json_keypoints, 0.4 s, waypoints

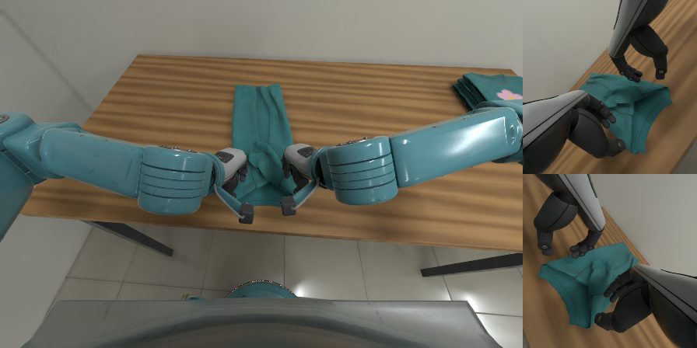R 393 -72 76, 0 0 -100, 96 28 0, 32, tips 15 23 125, 21 70 126, 4 71 126. L 383 56 76, 0 0 -100, -96 27 0, 32, tips 15 -23 125, 21 -70 126, 4 -71 125. Base. Head 0 58. Camera 172 0 464, 53 0 -85, 0 -100 0
{"right": {"points": [393.6, -72.0, 196.0, 368.5, -79.6, 76.1, 418.4, -65.2, 76.0], "thumb": [15.2, 23.3, 124.5], "index": [21.0, 69.9, 125.6], "middle": [4.1, 70.5, 125.6]}, "left": {"points": [382.6, 56.6, 195.9, 357.6, 63.5, 75.9, 408.0, 49.3, 76.0], "thumb": [15.2, -22.9, 124.8], "index": [21.2, -69.9, 125.9], "middle": [4.2, -70.6, 125.3]}, "base": [0.0, 0.0, 0.000], "head": [0.001, 1.014]}

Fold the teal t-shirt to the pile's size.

{"right": {"points": [396.2, -72.2, 138.4, 371.0, -79.8, 18.5, 421.1, -65.4, 18.3], "thumb": [15.4, 23.3, 124.6], "index": [21.0, 70.1, 125.7], "middle": [4.1, 70.7, 125.7]}, "left": {"points": [384.7, 57.3, 138.5, 359.8, 64.1, 18.5, 410.0, 50.0, 18.6], "thumb": [15.3, -23.4, 124.2], "index": [21.2, -70.1, 125.9], "middle": [4.2, -70.0, 125.1]}, "base": [-0.5, 0.0, 0.000]}
